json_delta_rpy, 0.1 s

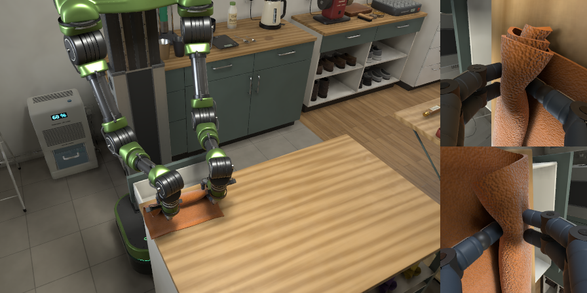R 482 -109 842, -69 0 -72, -72 0 69, 19, tips 0 -19 145, 12 17 146, -12 17 146. L 488 79 843, -69 0 -73, 73 -1 -69, 18, tips 0 18 145, 12 -17 147, -12 -17 147. Base. Camera 1425 -376 1901, -69 37 -62, 46 89 2

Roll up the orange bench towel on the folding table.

{"right": {"position": {"x": 2.9, "y": 0.1, "z": -1.0}, "rotation": {"roll": 0.0, "pitch": -2.3, "yaw": 0.0}, "grip": 0.25, "thumb": {"thumb_x": 0.0, "thumb_y": -4.1, "thumb_z": 0.9}, "index": {"index_x": 0.0, "index_y": 4.1, "index_z": 0.2}, "middle": {"middle_x": 0.0, "middle_y": 3.9, "middle_z": 0.2}}, "left": {"position": {"x": 3.1, "y": -0.1, "z": -0.9}, "rotation": {"roll": -0.1, "pitch": -2.4, "yaw": 0.0}, "grip": 0.24, "thumb": {"thumb_x": 0.0, "thumb_y": 5.1, "thumb_z": 0.4}, "index": {"index_x": 0.0, "index_y": -5.2, "index_z": -0.1}, "middle": {"middle_x": 0.0, "middle_y": -5.2, "middle_z": 0.1}}}
